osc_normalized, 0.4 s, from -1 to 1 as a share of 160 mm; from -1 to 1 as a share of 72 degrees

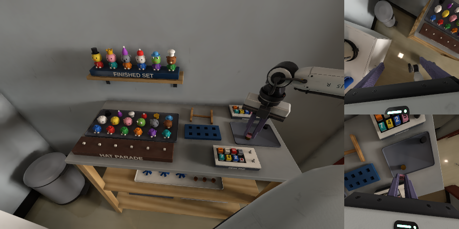R 331 -502 64, 0 -1 -100, -88 -48 0, 17. L 508 302 311, 0 0 -100, 0 -100 0, 128. Base. Head -29 42. Camera 143 -40 517, 65 -36 -67, -48 -88 0

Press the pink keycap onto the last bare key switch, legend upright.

[-0.207, 0.350, 0.001, -0.003, 0.002, -0.518, 0.99, 0.000, 0.000, 0.000, 0.000, 0.000, 0.000, -1.00, 0.000, 0.000, 0.000, 0.000, 0.000]
